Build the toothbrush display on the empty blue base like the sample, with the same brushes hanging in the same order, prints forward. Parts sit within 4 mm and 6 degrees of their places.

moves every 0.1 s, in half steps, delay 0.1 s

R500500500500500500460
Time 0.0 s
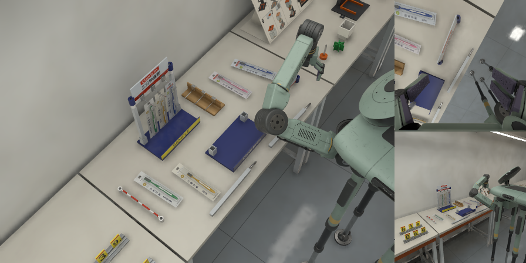C556 R586842545500600503597501475120e546821473

R494514494498502504460
R485534483496504509460
R468556468494508513460
R456570455493512516460
R445572442491514515460e490528434
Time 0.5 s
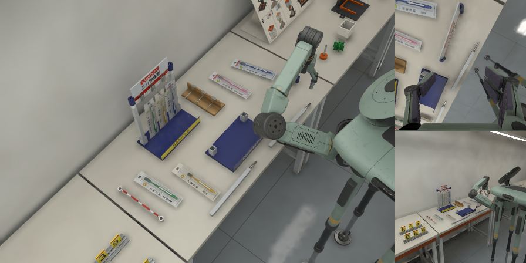C556 R581851540493600500595507471095e544823470

R440564436490512514460e499518418
R436554431489510509460e509510408
R434546428488510507468e517506402
R430538425489510505500e528502401
R428532422489510502500e530510404
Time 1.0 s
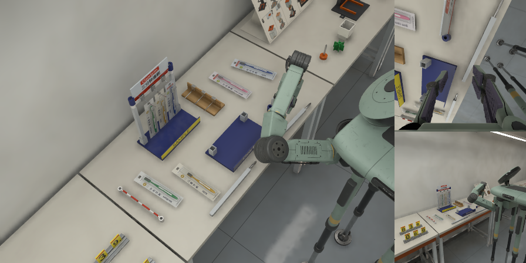C556 R564866522483598492591513460049e544829448

R425528420489510502500e538508406
R425522420488510500500e549496411
R427518420488508500500e547496424
R428514422490508499500e540506435
R429514419488508500500e544498442
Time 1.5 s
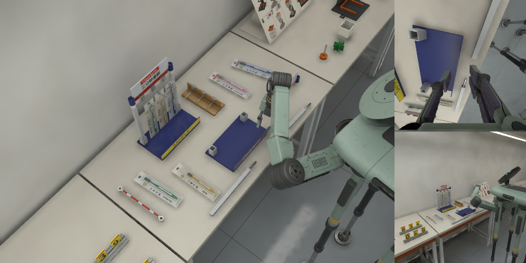C556 R544873501482597484587508451040e555830423

R430514417487508501500e542500450
R433512414487508501500e534512456
R432514413485508502500e533512458
R435512411484508505500e538502462
R441510407482508509500e539502464
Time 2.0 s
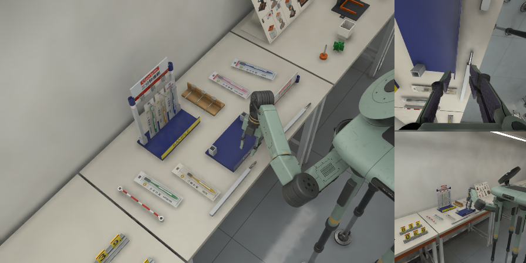C556 R528877480481595476583503444040e565833410

R444510405481506512500e539504464
R447510403480506513500
R453512402479508515500
R462516404477508516500
R471524426482506513500e541500475
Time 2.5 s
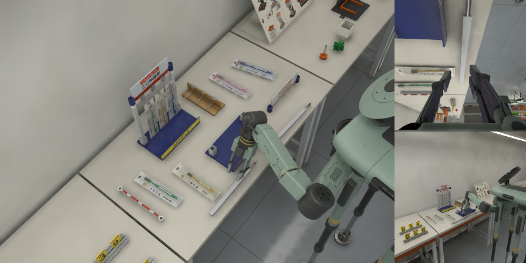C556 R513880452469586460578500438040e576834400

R480532460491502508500e523498488
R489528486e507504493
R495514496499500503500e502504496
R500502500e502498499
hold
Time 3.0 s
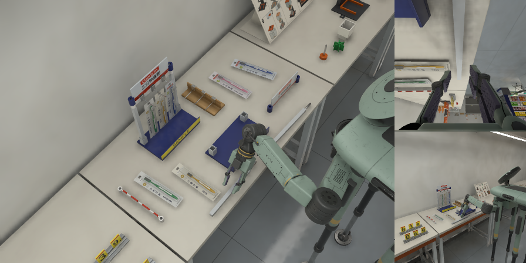C556 R509886443463582455577500437040e582835396

hold
hold
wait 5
R496516500
R493530500
R492540498
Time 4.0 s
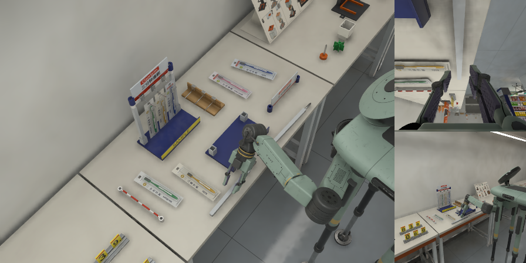C556 R509887444463582455577500437040e581835396

R494540494
R494534494
R494526494
R498514497
hold
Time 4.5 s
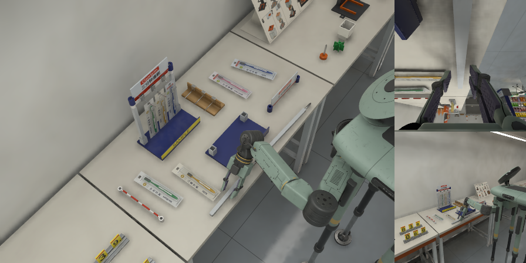C556 R507896443463582455577500437040e580839395

R500500500
R500500500500500500460
hold
hold
hold
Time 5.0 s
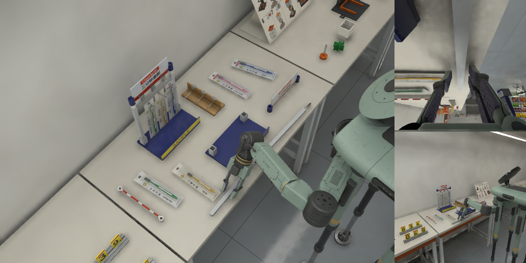C556 R507897442463582455577500437036e580839395

hold
hold
hold
hold
hold
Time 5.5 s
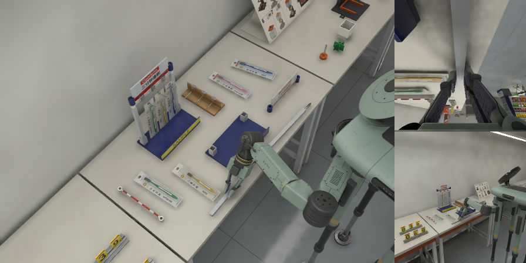C556 R507897442463582455577500437016e580839395

hold
hold
hold
R500476500
R498450501503498501500
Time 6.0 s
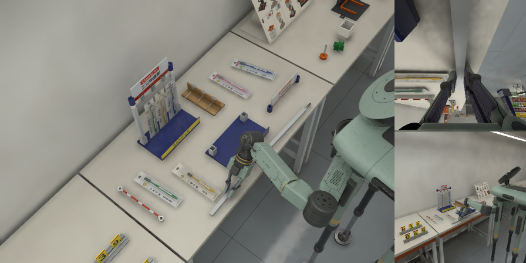C556 R507897442463582455577500437015e580839395

R497430511513492502500
R495430522524484501500
R492442533535474504500
R489460540543468504500
R489468542547468504500
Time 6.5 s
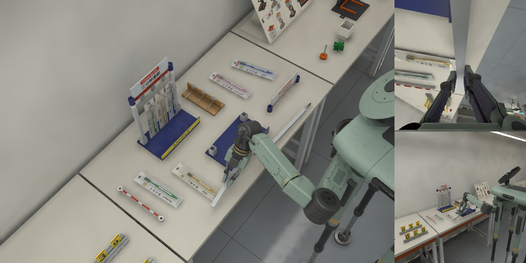C556 R506880448467589468586514450015e581836396

R490470544547468504500
R490470544548466506500
R490470544548466506500
R489470542545468505500
R489468542547468504500
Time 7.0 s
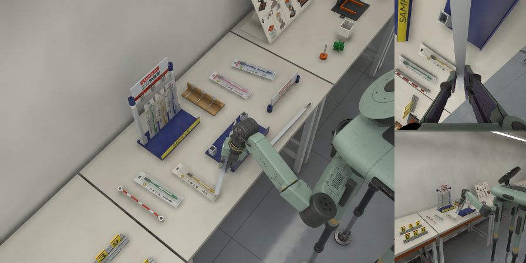C556 R503872459469595499594531489015e578842395

R489468542548468506500e498534492
R489468542548466506500e499536491
R489468542545468505500e499536491
R489468542548468506500e504534491
R489468542548468506500e506530491
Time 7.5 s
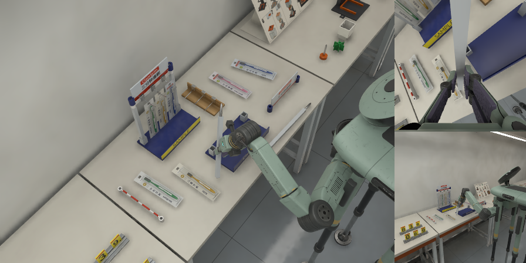C556 R500864471461588528590531531015e578850393

R489466542548466506500e505532492
R489466542545466505500
R487468541545468505500
R487468541547468504500
R490472537543472504500
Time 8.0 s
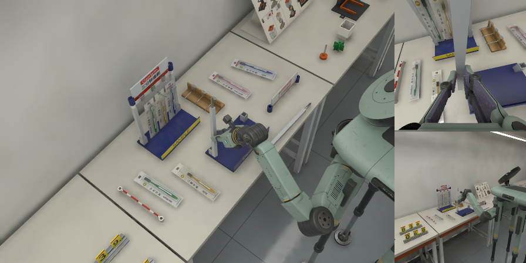C556 R496855482445569548574513566015e579857391

R494492525531480504500
R497514514515490502500
R499518506506496501500
R499510503503498501500
R500504500
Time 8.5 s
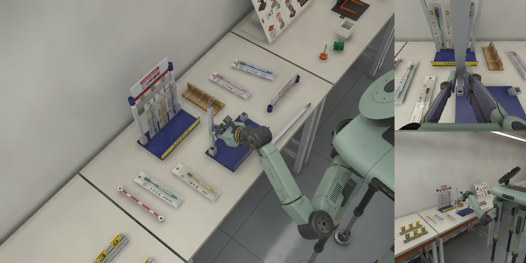C556 R495855487438558552564500576015e579863390

hold
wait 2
R500502500
R499506498
R501510497
R502512499
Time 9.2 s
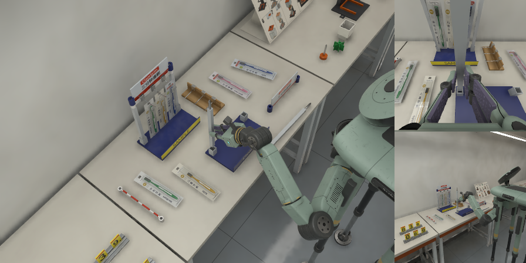C556 R495856487437558552564500577015e580865390

R502512499
R500512500
R500510500
R500510500
R502510499
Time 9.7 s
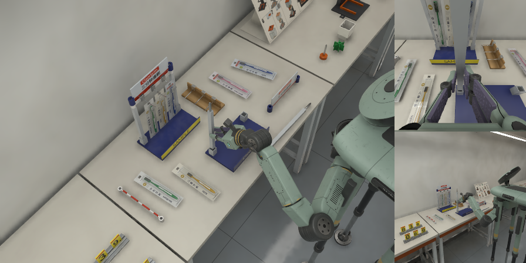C556 R495860487437557552564500577015e580867390

R500510500
R500510500
R500510500
R500510500
R500510500
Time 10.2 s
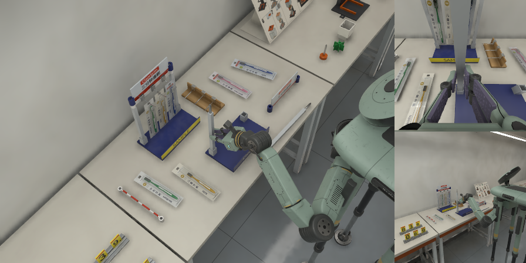C556 R495862487437558552564500577015e581868390

R502510499
R502510499
R500510500
R500510500
R500510500
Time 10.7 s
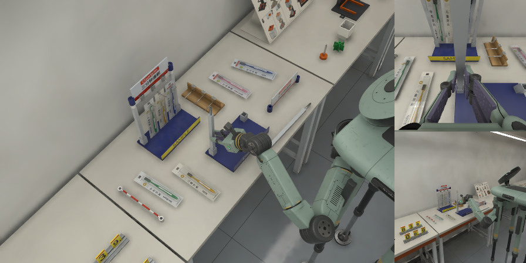C556 R495865487437557552564500577015e582870389

R500510500
R500510500502500499500
R500512500
R502512499
R502510499
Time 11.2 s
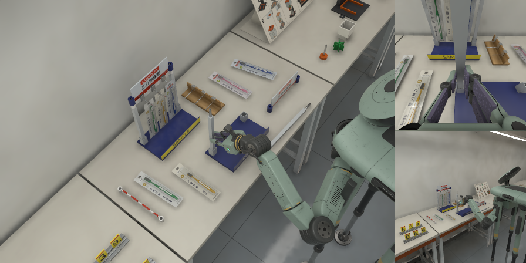C556 R495868487437557553564500577015e582872389

R500510500
R500510500
R500510500
hold
hold
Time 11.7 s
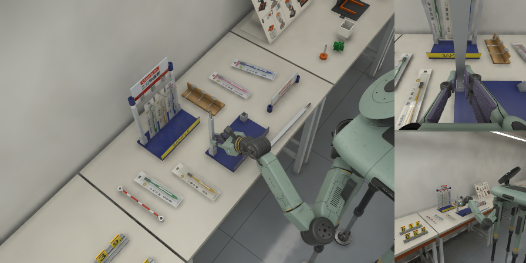C556 R495871486437557553564500577015e583874389

R500504500499500498515
hold
R498500501
hold
R500498500
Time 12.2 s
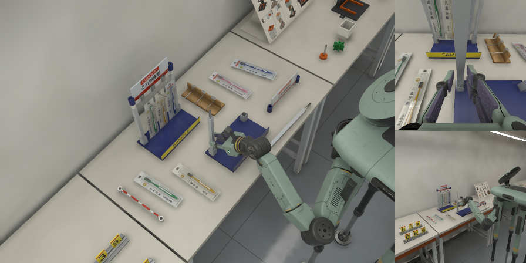C556 R495871486437558553564500577031e583874389

hold
hold
hold
hold
hold
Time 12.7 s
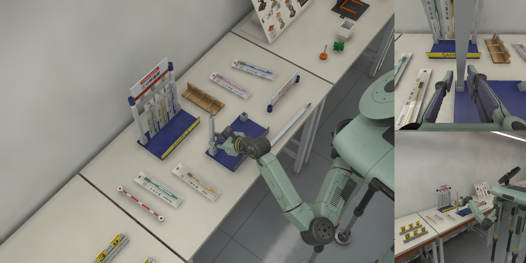C556 R495871486437558553564500577030e583874389

hold
hold
hold
hold
hold
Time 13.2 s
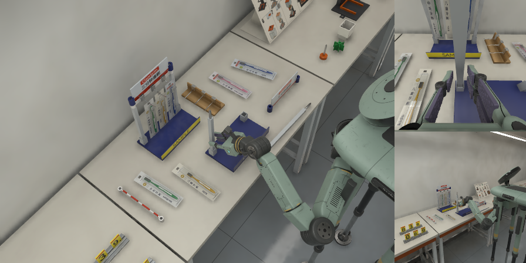C556 R495871486437558553564500577030e583874389

hold
hold
hold
hold
hold
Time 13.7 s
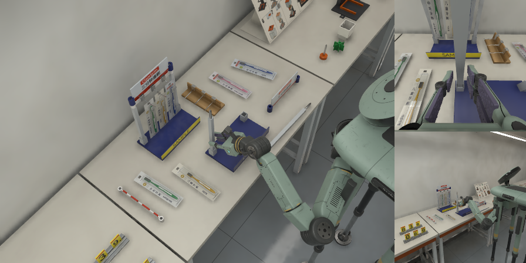C556 R495871486437558553564500577030e583874389

hold
hold
hold
hold
hold
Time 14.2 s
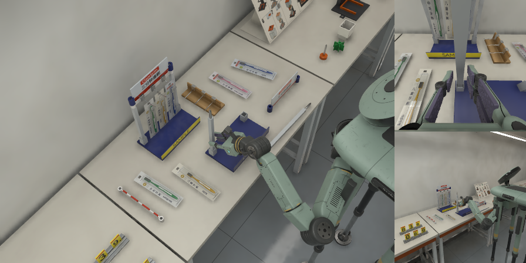C556 R495871486437558553564500577030e583874389

hold
hold
hold
hold
Re491518508
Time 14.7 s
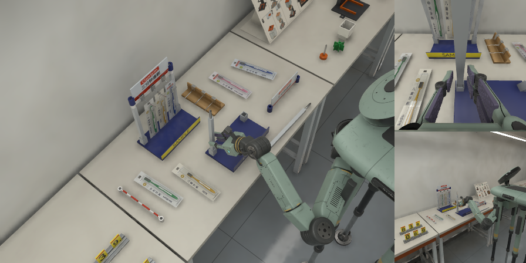C556 R495871486437558553564500577030e583874389

Re486540511
Re482544516
R511494491e495534508
R530484477e517522494
R556484480492506502500e524510490
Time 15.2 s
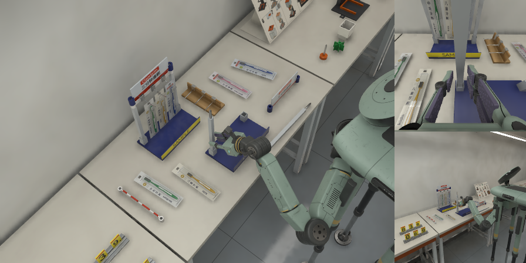C556 R496870486438558553564500577030e580882391

R577494502479518501500e512502493
R585508532468528501500e496464498
R585522558460536499510e478432502
R585530572456538497500
R584530575456538497500
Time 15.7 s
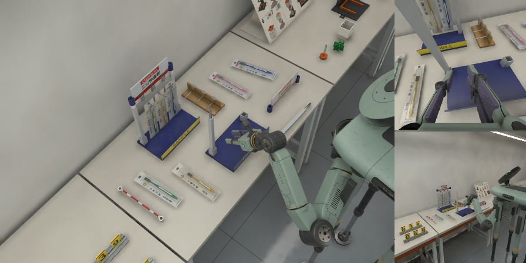C556 R515870489446567550577515563030e582877390

R585526572458538497500
R586522571460538496500
R586518571464536494500
R588514570464536494500
R588510566465534493500
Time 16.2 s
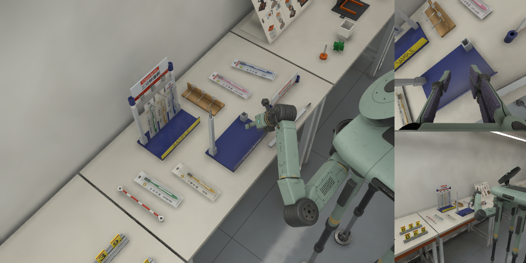C556 R538877509463586536592530524040e565854401

R591504564469532491500
R592502561468534489500
R590500555463536490500
R580502538460538492500
R564504519459540495500e474458610
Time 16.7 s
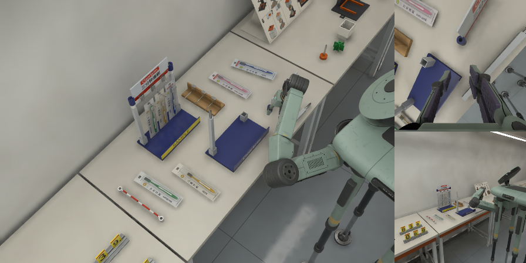C556 R562878525478596515596525484040e550832430

R548506501457540498500e466492605
R534508486455540500500e474500591
R521512473456538501500e489492566
R512516462459538502500e496492547
R502526466469528503500
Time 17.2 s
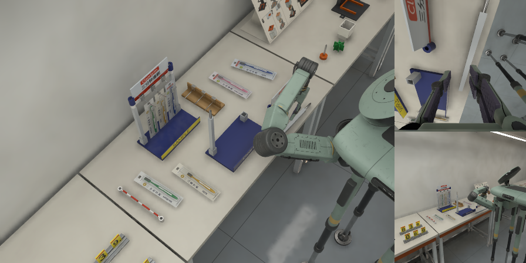C556 R574880525479596484583509444040e544826455

R496538479482514502500
R496534490
hold
R500502500
hold
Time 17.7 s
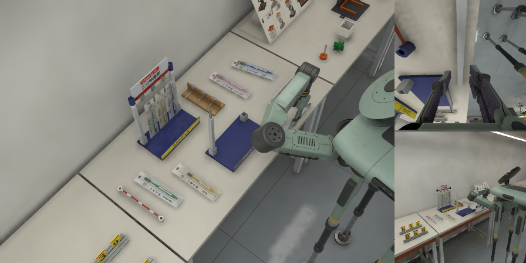C556 R574887519475593472574500433040e542828460

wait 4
R500500500500502500500
hold
R500500500500500500500
hold
hold
R498514497
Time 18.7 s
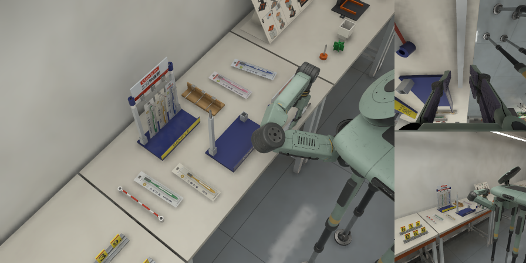C556 R574887519475593472574500433040e542828459

R497528495
R494536494
R494538494
R497534495
R497526495500502500500
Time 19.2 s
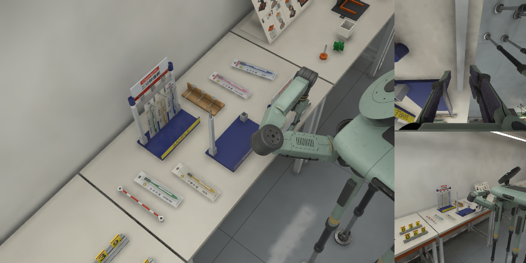C556 R573894518475593472574500433040e541831459

R499514498
hold
R500500500
R500500500500500500460
hold
